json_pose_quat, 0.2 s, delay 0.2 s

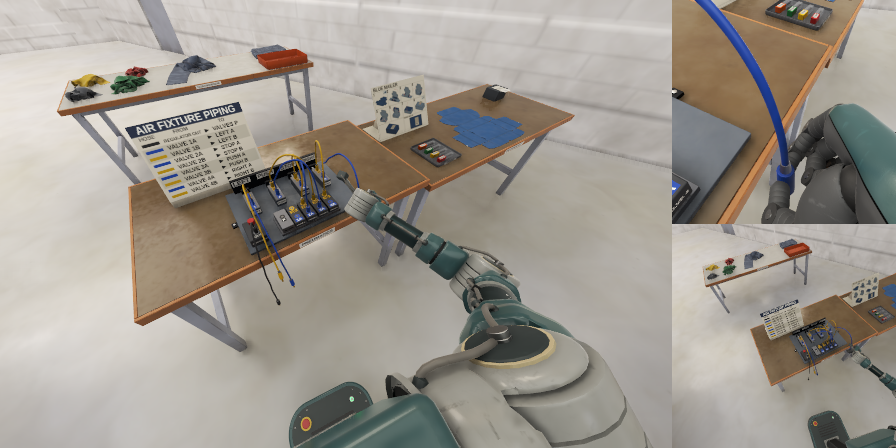R 613 -328 973, 47 13 -87, 28 -96 0, 1, tips 20 35 106, 18 58 108, 6 44 68, -10 40 61, -20 36 57. Base. Head -23 50. Camera 123 -35 1563, 59 -24 -77, -39 -92 0
{"arm": {"position": [0.613, -0.328, 0.973], "rotation": [0.033, -0.958, -0.138, -0.248], "gripper": 0.001, "thumb": [0.020, 0.035, 0.106], "index": [0.018, 0.058, 0.108], "middle": [0.006, 0.044, 0.068], "ring": [-0.010, 0.040, 0.061], "little": [-0.020, 0.036, 0.057]}, "base": [0.000, 0.000, 0.000], "head": [-0.398, 0.880]}

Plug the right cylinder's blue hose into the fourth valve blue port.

{"arm": {"position": [0.682, -0.283, 0.992], "rotation": [0.049, -0.936, -0.154, -0.314], "gripper": 0.000, "thumb": [0.020, 0.054, 0.093], "index": [0.023, 0.038, 0.094], "middle": [0.006, 0.043, 0.069], "little": [-0.019, 0.036, 0.057]}, "head": [-0.397, 0.878]}
